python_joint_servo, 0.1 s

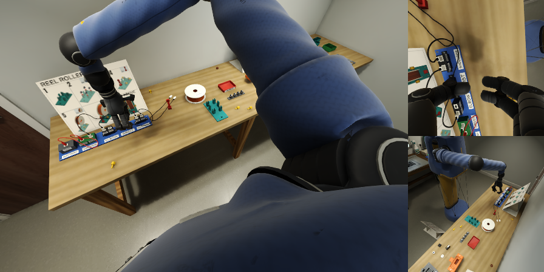R joints 105 15 -113 101 -69 9 11, 732 42 980, 2 0 -100, -96 28 -2, 20, tips 0 -22 158, 15 20 160, -15 20 160. Torso joints 755. Base. Camera 121 -40 1560, 50 -29 -82, -50 -87 0
arm.servo_j([1.825, 0.256, -1.970, 1.764, -1.202, 0.153, 0.200])
arm.gripper.move(0.020)
arm.move_thumb(0.000, -0.022, 0.158)
arm.move_index(0.015, 0.020, 0.160)
arm.move_middle(-0.015, 0.020, 0.160)
torso.move(0.755)
base.move(0.000, 0.000, 0.000)

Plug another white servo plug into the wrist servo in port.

arm.servo_j([1.808, 0.332, -1.965, 1.717, -1.230, 0.140, 0.474])
arm.move_index(0.015, 0.021, 0.161)
arm.move_middle(-0.015, 0.021, 0.161)
